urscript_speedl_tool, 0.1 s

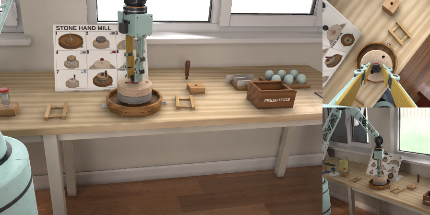R -88 448 1229, 0 100 0, 63 0 -78, 43. Base. Camera 586, 2 43 90, 100 -4 0

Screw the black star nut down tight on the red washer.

speedl(in_tool([0.000, 0.000, 0.000, 0.00, 0.00, 0.00]), a=5)
rq_move(217)
set_base([0.000, 0.000, 0.00])
